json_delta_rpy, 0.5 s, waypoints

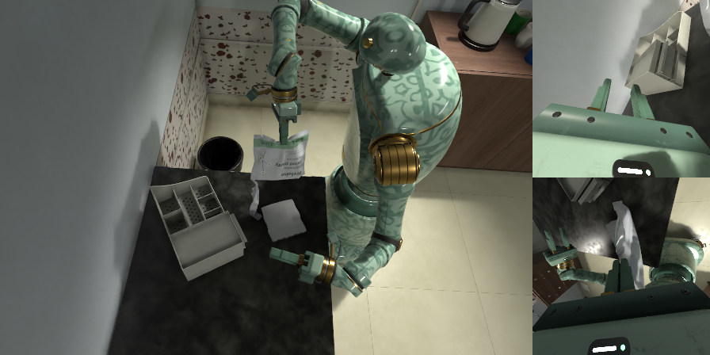R 408 150 1024, -9 43 -90, 18 -88 -44, 2. L 418 453 932, 97 -26 -1, -6 -20 -98, 36. Camera 479 744 1795, -3 -52 -86, -100 -4 6

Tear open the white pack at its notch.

{"right": {"position": {"x": 3.8, "y": -15.1, "z": 21.5}, "rotation": {"roll": -0.9, "pitch": 0.1, "yaw": 0.5}}, "left": {"position": {"x": 0.0, "y": -0.4, "z": -0.1}}}
